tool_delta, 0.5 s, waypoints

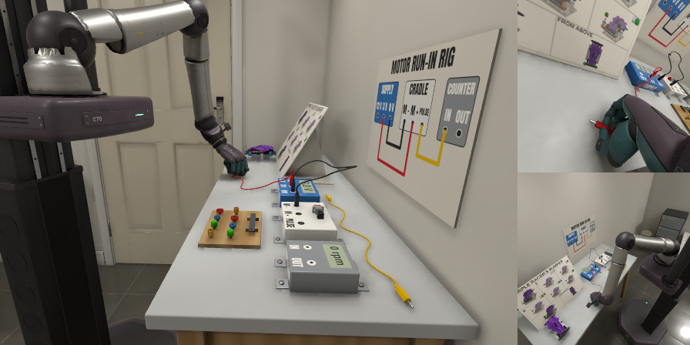R -76 318 1027, 6 99 11, 88 0 -48, 0, tips 17 36 105, 19 55 107, 7 43 68, -10 40 60, -21 40 55. Base. Camera 315, 0 28 96, 100 -1 0

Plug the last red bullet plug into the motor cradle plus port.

R505500458t503517490i504484489m500500496r500501496l500501497
